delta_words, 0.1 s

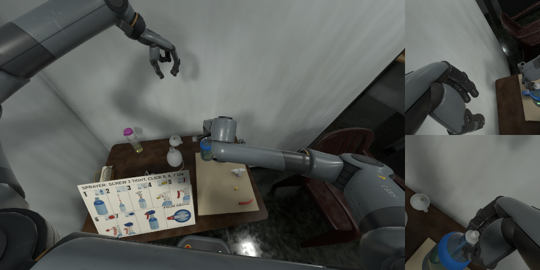R 26 477 406, -3 99 11, -15 -11 98, 15, tips 16 30 123, 25 64 125, 6 58 124, -14 43 56. L -126 217 487, 1 100 1, -83 1 -56, 30, tips 16 -24 123, 26 -69 124, 6 -70 124, -13 -40 66. Base. Head 6 49. Camera 771, 0 75 66, 100 0 0

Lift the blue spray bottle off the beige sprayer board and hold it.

R up 19 near 1 close 15t504528489i498482493m500491496r500500500 L up 19 open 1t500500500i500500500m500500500r500500500 B500500500 E500500
